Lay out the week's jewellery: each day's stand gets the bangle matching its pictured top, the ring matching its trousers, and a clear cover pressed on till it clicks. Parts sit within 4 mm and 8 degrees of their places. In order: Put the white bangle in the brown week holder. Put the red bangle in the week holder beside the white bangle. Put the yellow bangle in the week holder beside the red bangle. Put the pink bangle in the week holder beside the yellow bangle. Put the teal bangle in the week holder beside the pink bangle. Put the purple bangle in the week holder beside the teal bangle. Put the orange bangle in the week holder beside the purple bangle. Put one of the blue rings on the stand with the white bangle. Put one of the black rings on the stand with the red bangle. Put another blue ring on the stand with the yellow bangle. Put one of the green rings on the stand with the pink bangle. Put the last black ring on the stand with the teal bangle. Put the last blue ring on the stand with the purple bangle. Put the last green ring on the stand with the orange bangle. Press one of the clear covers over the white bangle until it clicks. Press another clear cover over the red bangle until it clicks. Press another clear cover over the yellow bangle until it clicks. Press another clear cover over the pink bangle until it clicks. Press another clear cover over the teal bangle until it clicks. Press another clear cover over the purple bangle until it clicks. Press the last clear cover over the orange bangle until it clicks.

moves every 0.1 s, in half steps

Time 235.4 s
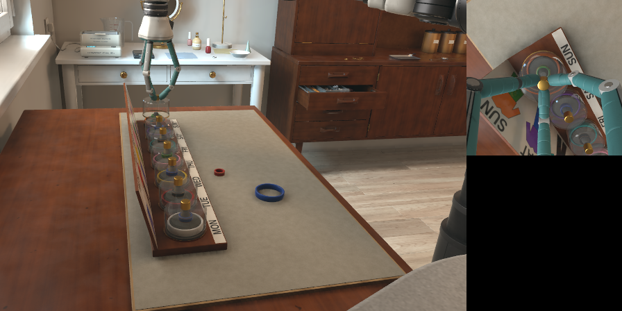C524 R459585535500600501569501428010t500487698i510506698m491505698e543508568

R503534497
R503524497
R504516498
R503514500
R503512500
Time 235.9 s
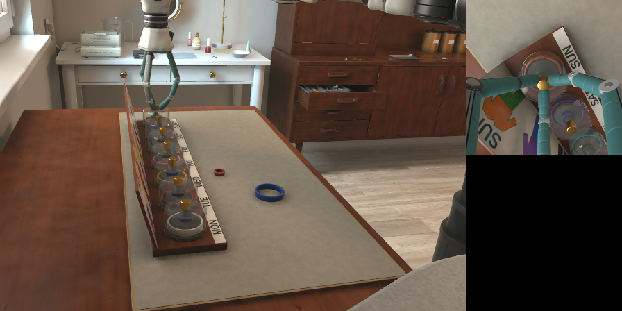C524 R459591535500600500569500428010t500487698i510506698m491505698e543510567

R503514500
R503520500
R503524500
R503528500
R503532500
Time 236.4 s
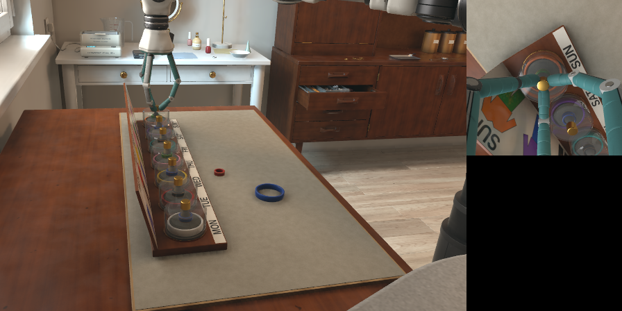C524 R458592535499600500569501428010t500487697i510505697m491505697e542510567

R503538500
hold
hold
R501538501
hold
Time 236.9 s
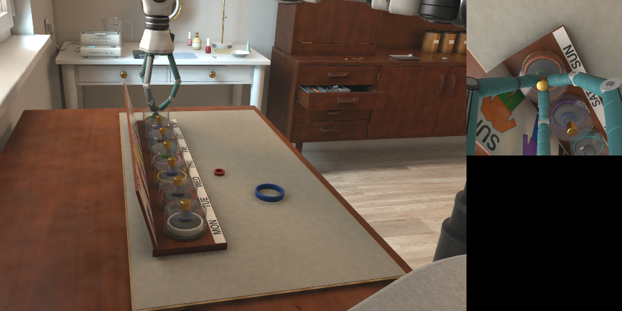C524 R459592535498600500569501428010t500486697i510505696m491505696e542511567

hold
R501516501
R503498503t500508498i490494497m510495497
R503494503t500503499i496498499m503498499
R504494501t500499500i501500500m499500500
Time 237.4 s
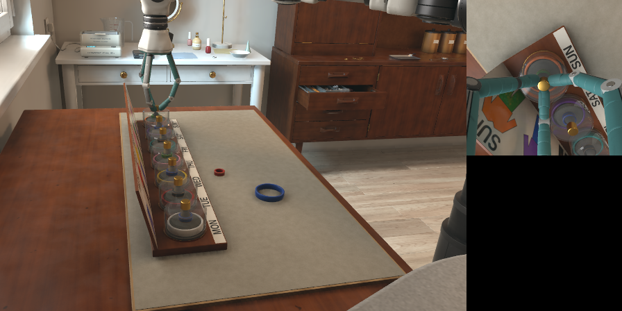C524 R458592535500600500569500428012t500487697i510506697m490506697e542510567

Rt500498500m499500500
Rt500497500i501500500m499500500
Rt500497500i502500500m499500500
Rt500495500i506503500m494503500
Rt500494501i508504501m491506501
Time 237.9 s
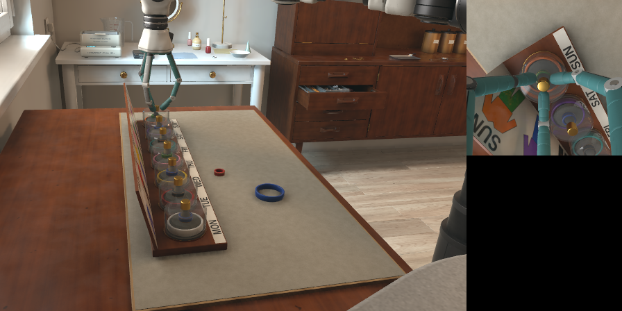C524 R458591535500600500569500428023t500481697i515508697m485508697e542510567

Rt500495502i507504502m492505502
Rt500496502i504503502
R504494498i503502501m497502501
R504478498t500498501i503502501m498502501
R504458498m498501501
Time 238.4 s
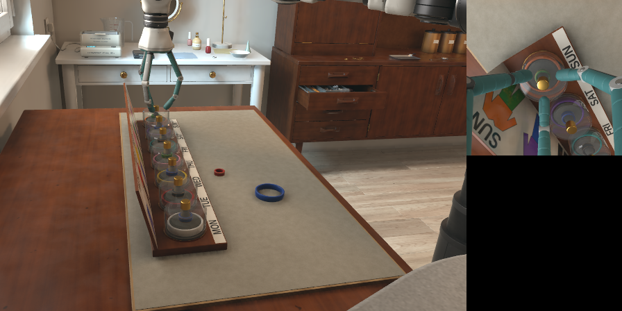C524 R459591535500600500569500428036t500476699i521512699m479512699e543510568

R506428500
R510408501t500497500i502502500m498501500
R513394501t500492500i507504500m493504500e499466499
R514390502t500490500i509505500m491505500
R513396501
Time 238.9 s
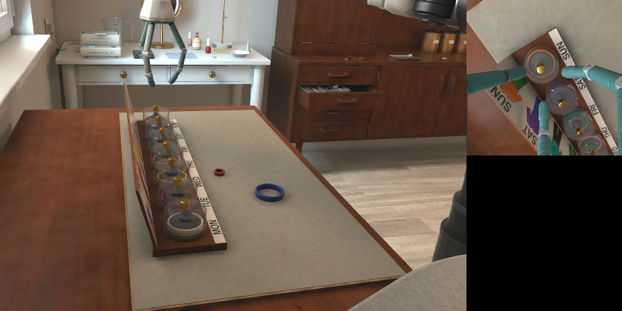C524 R460571535499600500569501428056t500466700i530517699m470517700e544504569

R513410501
R510430501t500499500
R508448500
R506468500
hold
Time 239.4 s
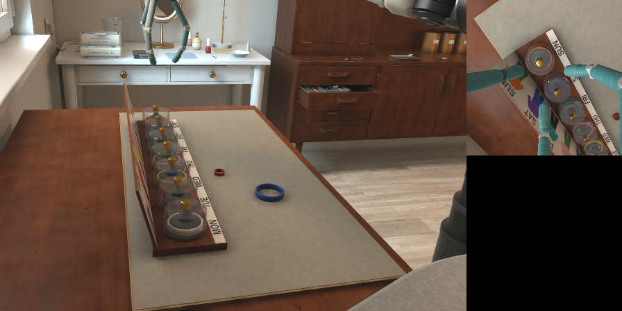C524 R461559536500600500569500428059t500464700i531518699m469518700e544500569

hold
hold
hold
hold
hold
